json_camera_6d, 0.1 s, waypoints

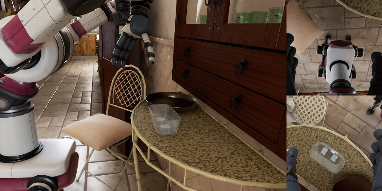R -32 -114 722, -12 99 -5, -74 -6 66, 126, tips 0 -74 145, 23 73 147, 0 73 147, -23 73 147. L -94 -225 993, -2 95 30, 7 30 -95, 126, tips 0 76 145, 23 -74 147, 0 -74 147, -23 -74 147. Camera 1121, 2 -95 -30
{"right": {"position": [-0.032, -0.114, 0.722], "rotation": [-0.656, -0.119, -0.745, -0.745, -0.058, 0.665], "gripper": 0.126, "thumb": [0.000, -0.074, 0.145], "index": [0.023, 0.073, 0.147], "middle": [0.000, 0.073, 0.147], "ring": [-0.023, 0.073, 0.147]}, "left": {"position": [-0.094, -0.225, 0.993], "rotation": [0.998, -0.002, 0.069, 0.067, 0.302, -0.951], "gripper": 0.126, "thumb": [0.000, 0.076, 0.145], "index": [0.023, -0.074, 0.147], "middle": [0.000, -0.074, 0.147], "ring": [-0.023, -0.074, 0.147]}}

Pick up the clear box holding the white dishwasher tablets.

{"right": {"position": [0.001, -0.087, 0.760], "rotation": [-0.425, -0.195, -0.884, -0.902, 0.008, 0.432], "gripper": 0.126, "thumb": [0.000, -0.074, 0.145], "index": [0.023, 0.073, 0.147], "middle": [0.000, 0.073, 0.147], "ring": [-0.023, 0.073, 0.147]}, "left": {"position": [-0.094, -0.225, 0.993], "rotation": [0.998, -0.002, 0.069, 0.067, 0.301, -0.951], "gripper": 0.126, "thumb": [0.000, 0.076, 0.145], "index": [0.023, -0.074, 0.147], "middle": [0.000, -0.074, 0.147], "ring": [-0.023, -0.074, 0.147]}}
